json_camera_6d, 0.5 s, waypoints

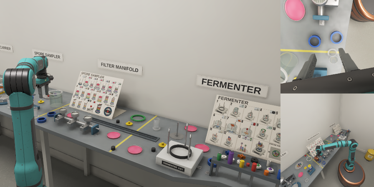R -655 10 1641, -3 95 33, -25 31 -92, 56. Base. Camera 745, 3 -94 -33
{"arm": {"position": [-0.655, 0.010, 1.641], "rotation": [0.967, 0.106, -0.230, -0.252, 0.309, -0.917], "gripper": 0.056}, "base": [0.000, 0.000, 0.000]}

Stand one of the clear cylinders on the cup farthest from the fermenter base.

{"arm": {"position": [-0.859, -0.017, 1.713], "rotation": [0.997, 0.058, -0.059, -0.075, 0.322, -0.944], "gripper": 0.056}, "base": [0.000, 0.000, 0.000]}
